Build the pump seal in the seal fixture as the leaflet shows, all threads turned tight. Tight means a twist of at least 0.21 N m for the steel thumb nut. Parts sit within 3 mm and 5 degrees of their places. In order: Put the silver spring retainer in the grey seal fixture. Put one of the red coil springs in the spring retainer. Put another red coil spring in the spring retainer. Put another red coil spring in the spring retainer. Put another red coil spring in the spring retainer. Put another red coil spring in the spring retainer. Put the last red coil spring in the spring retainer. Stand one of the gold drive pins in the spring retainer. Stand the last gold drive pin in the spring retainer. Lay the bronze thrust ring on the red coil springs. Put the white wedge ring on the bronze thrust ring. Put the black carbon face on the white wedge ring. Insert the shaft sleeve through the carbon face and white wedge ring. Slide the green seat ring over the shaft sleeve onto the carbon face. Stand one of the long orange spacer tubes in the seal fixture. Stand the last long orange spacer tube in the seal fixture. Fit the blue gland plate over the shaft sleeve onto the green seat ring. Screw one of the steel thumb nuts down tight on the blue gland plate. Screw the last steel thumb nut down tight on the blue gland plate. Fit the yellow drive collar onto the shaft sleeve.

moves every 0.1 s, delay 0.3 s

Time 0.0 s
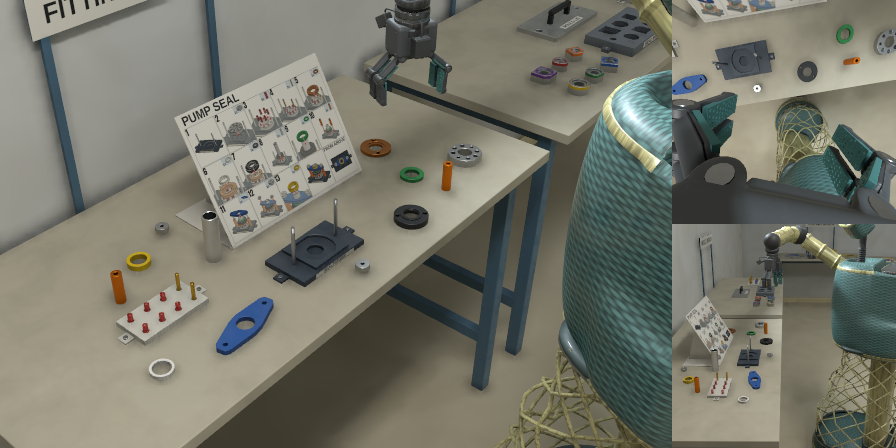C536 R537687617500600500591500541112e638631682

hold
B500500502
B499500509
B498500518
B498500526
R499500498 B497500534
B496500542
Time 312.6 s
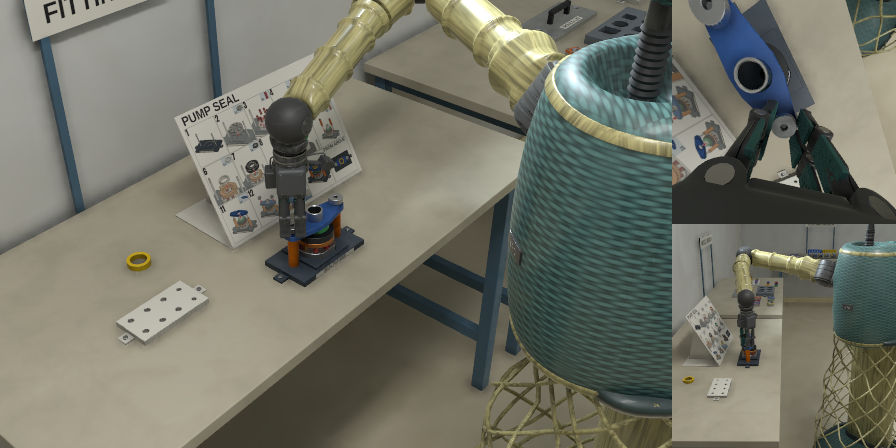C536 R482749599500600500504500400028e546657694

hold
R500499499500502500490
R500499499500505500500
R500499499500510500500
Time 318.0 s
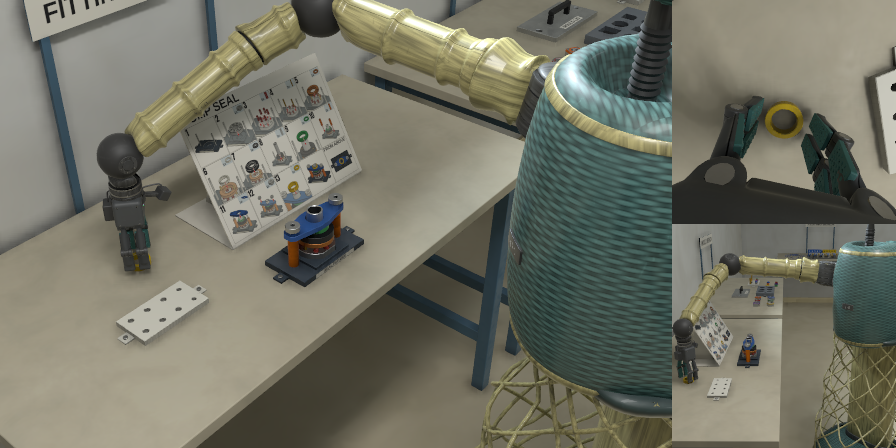C536 R401771603500600500518500402062e495659654

hold
R501499500
hold
hold
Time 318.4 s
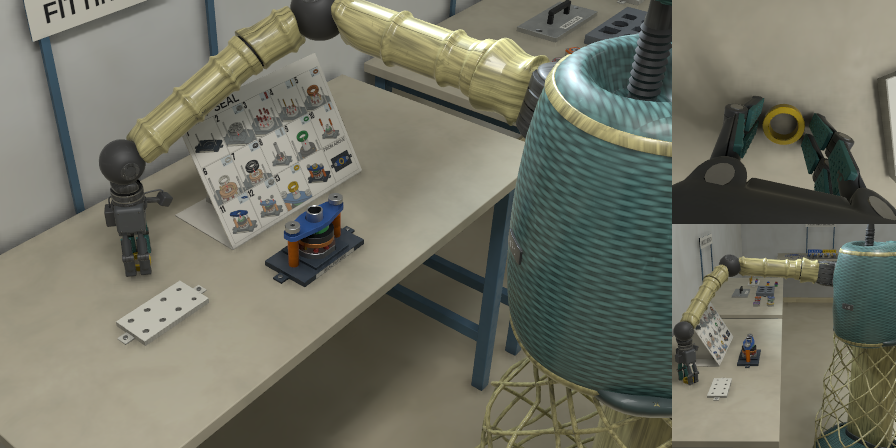C536 R401774603500600500519500402062e495660654

hold
R500499499500500500480
hold
hold
hold
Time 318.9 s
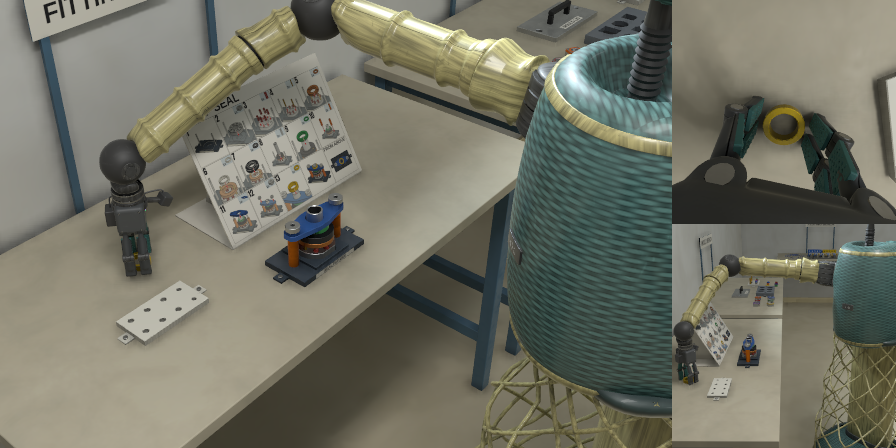C536 R401774603500600500519500402062e495660654

hold
R500500500500500500492
hold
hold
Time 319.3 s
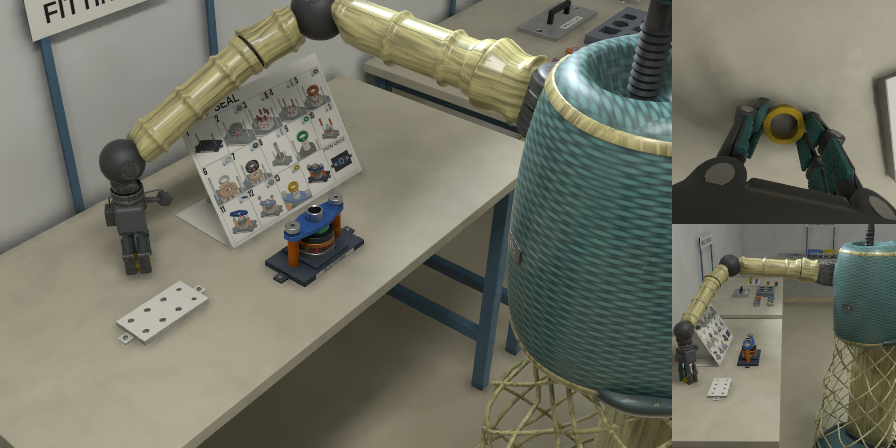C536 R401774603500600500519500402048e495660654

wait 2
R504495499
R510489500500498500500
R522482502500495500500
R535478503500493500500
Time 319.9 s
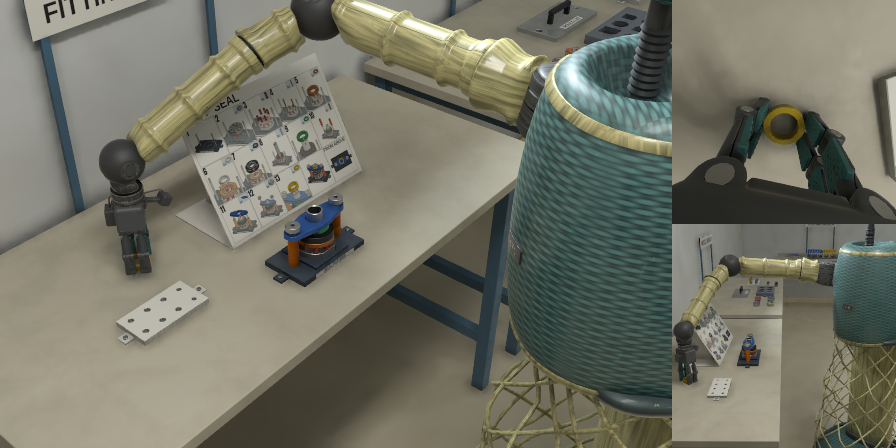C536 R401774603500600500519500402048e495660654

R544476503500491500500e530489531
R549476503500489499500
R550477504500489499500
R551477504500489499500
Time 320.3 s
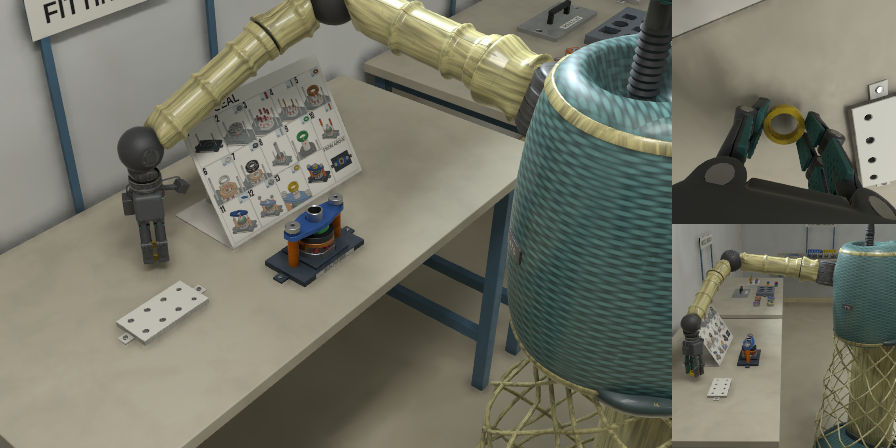C536 R413766604499600500527500404048e502656661

R551478504500489499500
R551478504500489499500
R552478504500489498500
R552479504500489498500
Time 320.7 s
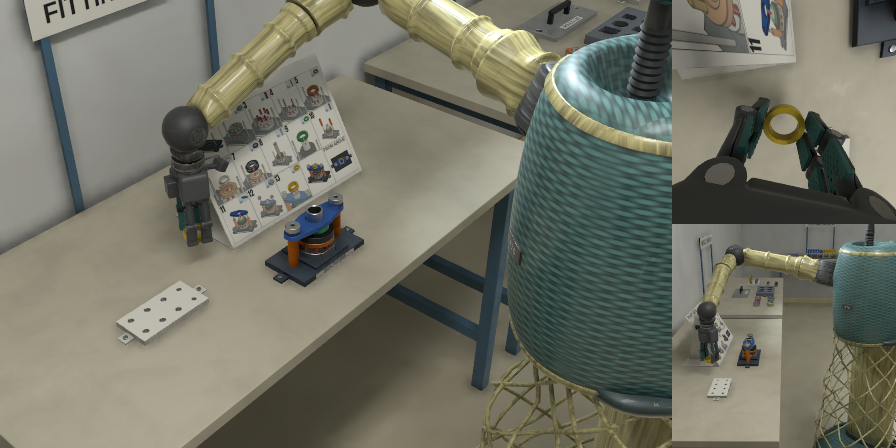C536 R435756606499600500543500410048e518652676

R552479504500488499500e544511525
R552480504500488499500e545517524
R552481504501489499500
R552483504500489499500
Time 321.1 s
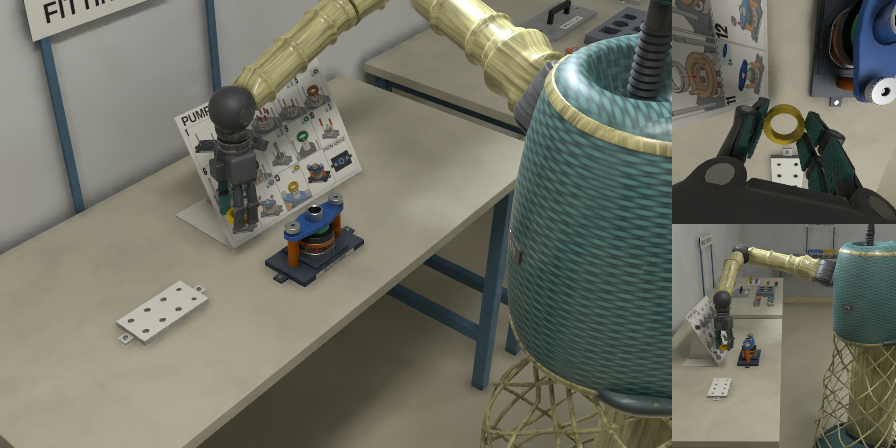C536 R460746608499600499559500420048e541654691

R548488504500489499500
R542494503500491499500
R532502502501493499500
R521509501501495498500
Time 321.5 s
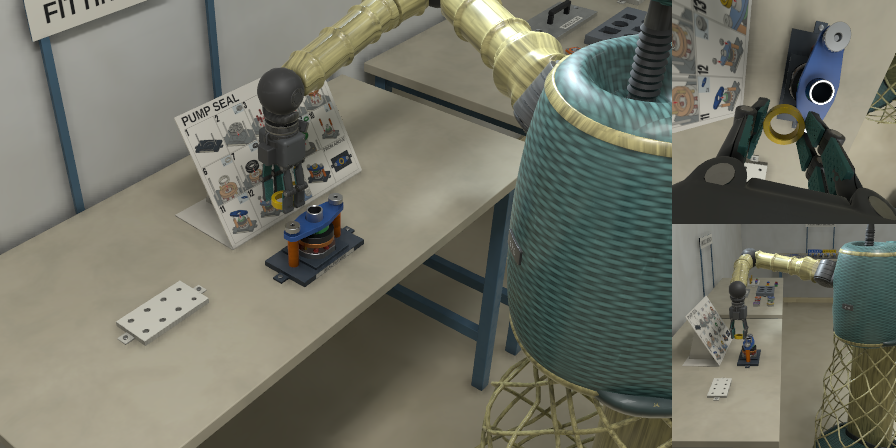C536 R480739610499600499571500429048e557661698

R511511500
R504509500
R501505500
hold
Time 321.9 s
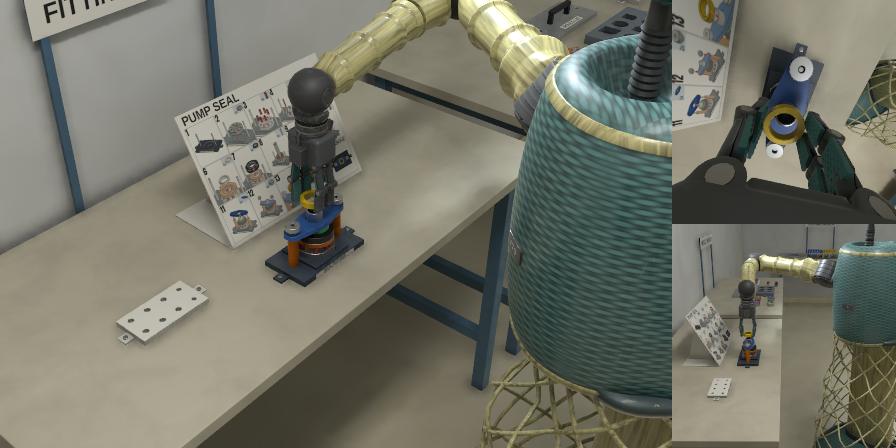C536 R492742611500600500577500436048e569670702

R500499499
hold
hold
hold
hold
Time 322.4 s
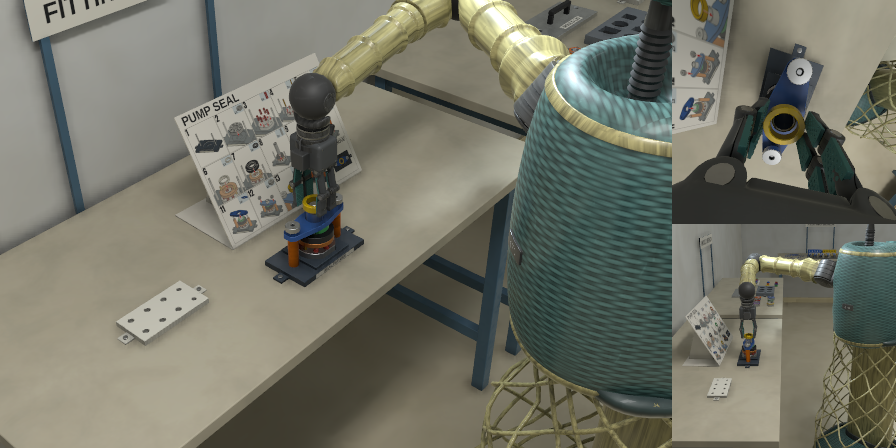C536 R493743611500600500577500436048e570670702

hold
R500500499
R500501499499500501500
R500503499
R500504499
R500504499
R500504499
R500505499
